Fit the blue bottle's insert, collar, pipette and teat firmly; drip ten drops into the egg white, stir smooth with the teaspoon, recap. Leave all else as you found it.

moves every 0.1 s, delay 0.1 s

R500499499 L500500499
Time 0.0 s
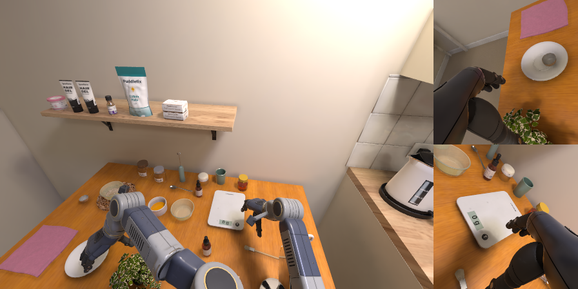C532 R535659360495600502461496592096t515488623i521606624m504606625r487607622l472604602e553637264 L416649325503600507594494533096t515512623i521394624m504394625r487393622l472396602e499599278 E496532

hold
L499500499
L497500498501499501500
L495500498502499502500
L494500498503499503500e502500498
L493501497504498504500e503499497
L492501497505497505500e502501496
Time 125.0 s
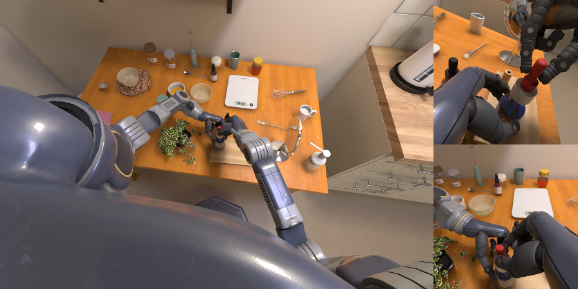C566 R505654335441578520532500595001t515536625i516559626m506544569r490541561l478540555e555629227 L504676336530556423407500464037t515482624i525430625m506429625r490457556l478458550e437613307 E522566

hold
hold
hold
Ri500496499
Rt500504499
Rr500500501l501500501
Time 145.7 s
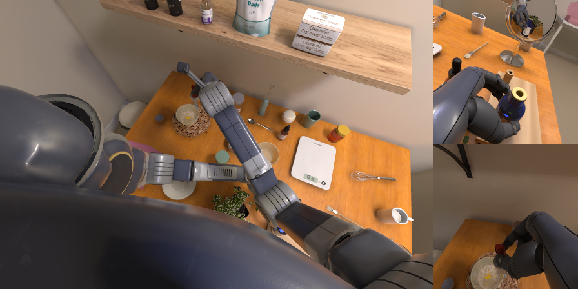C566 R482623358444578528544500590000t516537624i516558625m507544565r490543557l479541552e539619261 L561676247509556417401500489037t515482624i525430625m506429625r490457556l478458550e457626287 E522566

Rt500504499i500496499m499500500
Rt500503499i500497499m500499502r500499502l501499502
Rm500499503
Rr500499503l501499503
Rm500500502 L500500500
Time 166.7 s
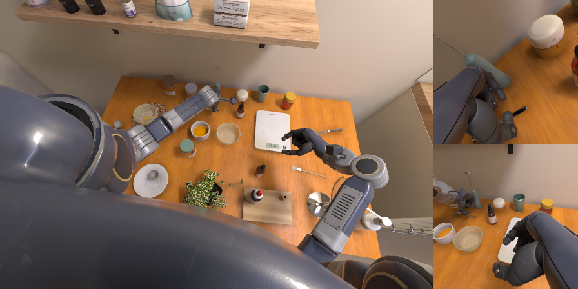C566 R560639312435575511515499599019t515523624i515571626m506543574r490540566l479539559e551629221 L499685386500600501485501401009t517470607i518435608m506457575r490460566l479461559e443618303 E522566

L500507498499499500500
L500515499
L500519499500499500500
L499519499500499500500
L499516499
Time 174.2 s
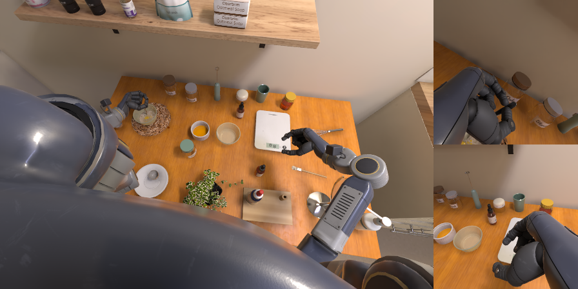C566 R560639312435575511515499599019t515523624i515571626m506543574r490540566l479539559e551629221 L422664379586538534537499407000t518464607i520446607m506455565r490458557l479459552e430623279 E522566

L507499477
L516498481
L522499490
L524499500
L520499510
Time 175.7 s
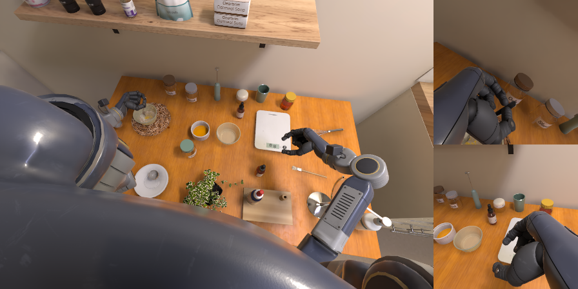C566 R561639312435575511515499599019t515523624i515571626m506543574r490540566l479539559e551629221 L420664376586538534537499407000t518464606i519446607m506455565r490458558l478459553e431624275 E522566

L516499481
L522499490
L524499500
L520499510
L514499517
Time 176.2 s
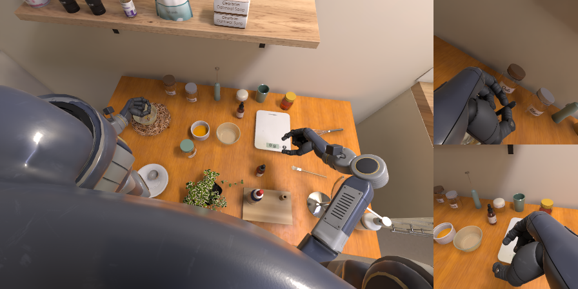C566 R560639312435575511515499599019t515523624i515571626m506543574r490540566l479539559e551629221 L430664372586538534537499407000t518464606i519446607m506455565r490458558l478459553e440627271 E522566

L504499521
L494499521
L485499516e478491516
L479500509
L477499498
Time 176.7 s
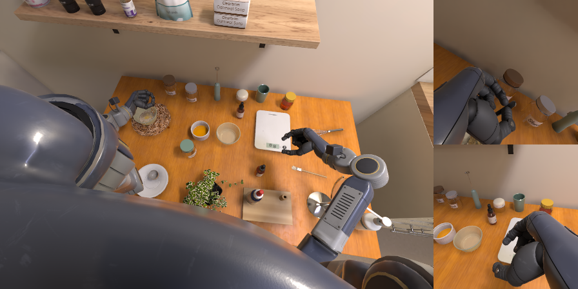C566 R560639312435575511515499599019t515523624i515571626m506543574r490540566l479539559e551629221 L429664382586538534537499407000t518464606i519446607m506455565r490458558l478459553e433624277 E522566

L480499488
L487499480
L496499476
L507499477
L515499481
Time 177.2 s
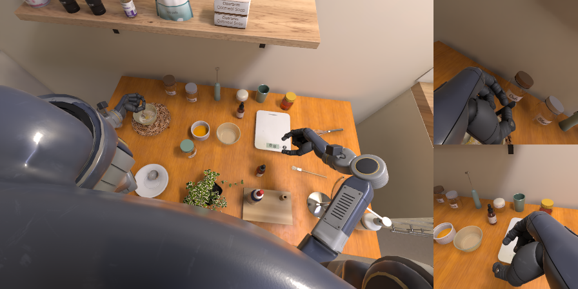C566 R561639312435575511515499599019t515523624i515571626m506543574r490540566l479539559e551629221 L420664375586538534537499407000t518464606i519446607m506455565r490458558l478459553e431624275 E522566

L521499490
L524498500
L521499510
L515500517
L504499521
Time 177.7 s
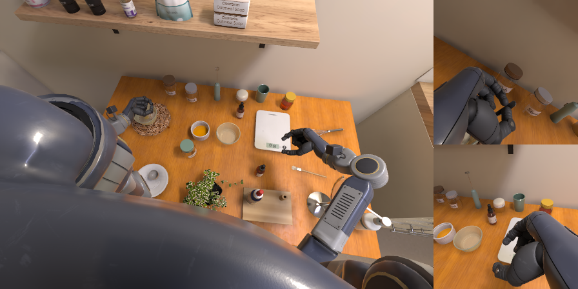C566 R560639312435575511515499599019t515523624i515571626m506543574r490540566l479539559e551629221 L431664373586538534537499407000t518464606i519446607m506455565r490458558l478459553e440627271 E522566

L494499521
L485499516e478491516
L480499509e479491514
L486499503
L496499500
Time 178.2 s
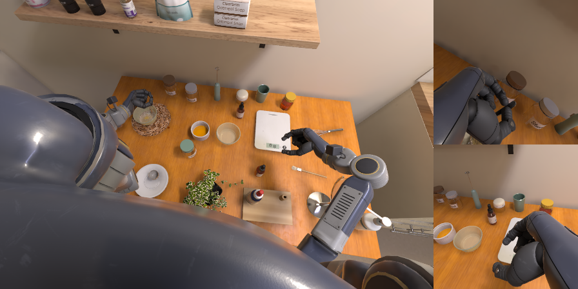C566 R561639312435575511515499599019t515523624i515571626m506543574r490540566l479539559e551629221 L427664382586538534537499407000t518464606i519446607m506455565r490458558l478459553e431623278 E522566

hold
hold
L501499499
hold
hold
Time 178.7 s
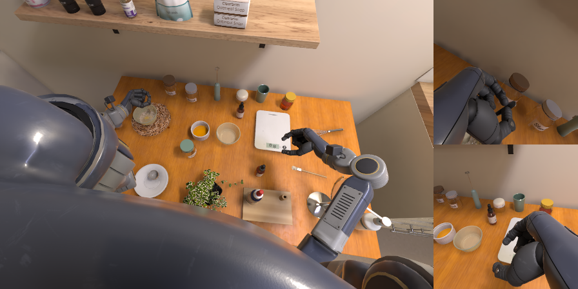C566 R560639312435575511515499599019t515523624i515571626m506543574r490540566l479539559e551629221 L425664383586538534537499407000t518464606i519446607m506455565r490458558l478459553e430623279 E522566

hold
hold
hold
hold
hold
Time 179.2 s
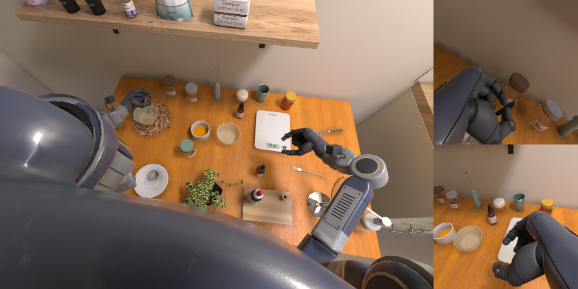C566 R561639312435575511515499599019t515523624i515571626m506543574r490540566l479539559e551629221 L426664383586538534537499407000t518464606i519446607m506455565r490458558l478459553e430623279 E522566

hold
hold
hold
hold
hold
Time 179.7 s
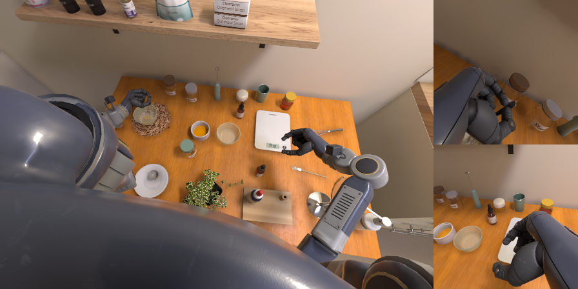C566 R561639312435575511515499599019t515523624i515571626m506543574r490540566l479539559e551629221 L426664383586538534537499407000t518464606i519446607m506455565r490458558l478459553e430623279 E522566

hold
hold
hold
hold
hold
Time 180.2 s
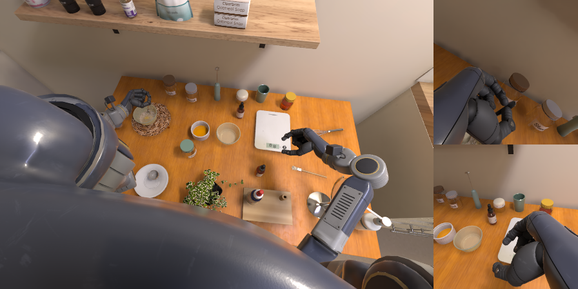C566 R561639312435575511515499599019t515523624i515571626m506543574r490540566l479539559e551629221 L426664383586538534537499407000t518464606i519446607m506455565r490458558l478459553e430623279 E522566

hold
hold
hold
hold
hold
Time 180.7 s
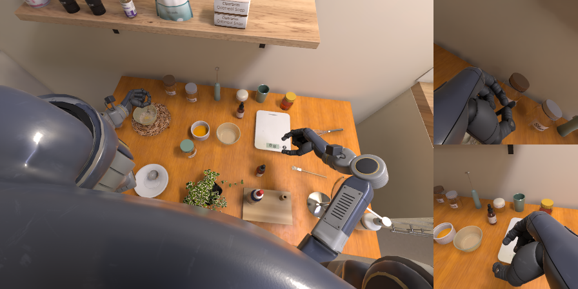C566 R561639312435575511515499599019t515523624i515571626m506543574r490540566l479539559e551629221 L426664383586538534537499407000t518464606i519446607m506455565r490458558l478459553e430623279 E522566

hold
hold
hold
hold
hold
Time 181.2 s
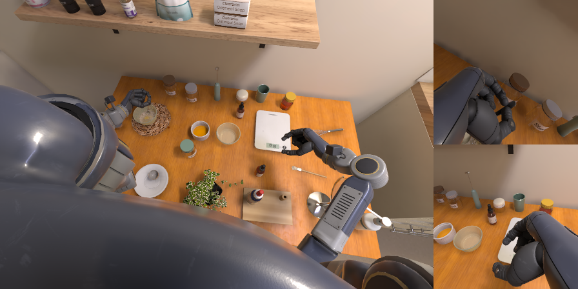C566 R561639312435575511515499599019t515523624i515571626m506543574r490540566l479539559e551629221 L426664383586538534537499407000t518464606i519446607m506455565r490458558l478459553e430623279 E522566

hold
Lt500497498
hold
hold
hold
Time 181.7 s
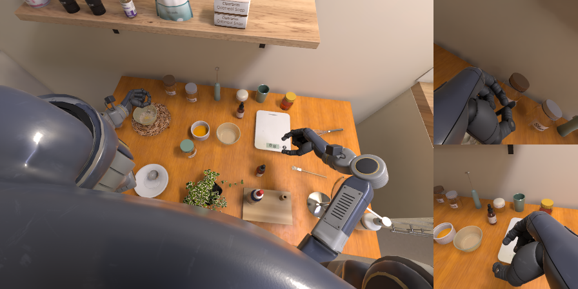C566 R561639312435575511515499599019t515523624i515571626m506543574r490540566l479539559e551629221 L426664383586538534537499407000t518464606i519446607m506455565r490458558l478459553e430623279 E522566

hold
hold
hold
hold
hold
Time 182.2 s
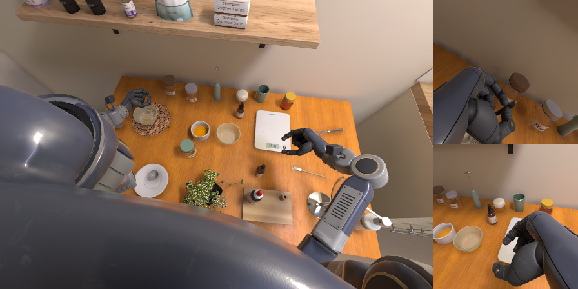C566 R561639312435575511515499599019t515523624i515571626m506543574r490540566l479539559e551629221 L426664383586538534537499407000t518464606i519446607m506455565r490458558l478459553e430623279 E522566

hold
L491499493
L483499486
L486498480
L496499476
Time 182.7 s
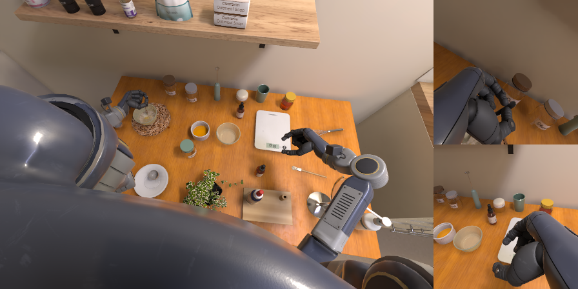C566 R561639312435575511515499599019t515523624i515571626m506543574r490540566l479539559e551629221 L421664379586538534537500407000t518464606i519446607m506455565r490458558l478459553e429623277 E522566

L507500477
L516499481
L522499490
L524499500
L520499510
